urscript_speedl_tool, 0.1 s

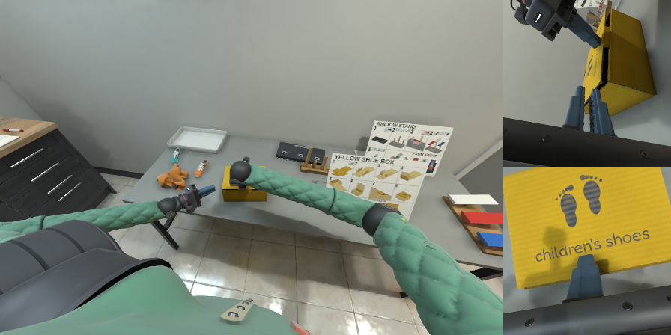R -40 659 537, 0 90 43, 100 0 0, 0. L -190 652 508, 82 8 57, -1 99 -13, 9. Base. Head 21 45. Camera 1578, 0 71 71, 100 0 0

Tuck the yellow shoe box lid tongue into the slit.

speedl(in_tool([-0.007, -0.002, 0.029, 0.00, 0.00, 0.00]), a=5) # right
rq_move(255) # right
speedl(in_tool([0.010, -0.055, -0.092, 0.00, 0.00, 0.00]), a=5) # left
rq_move(233) # left
set_base([0.000, 0.000, 0.00])
set_head([0.00, 0.00])
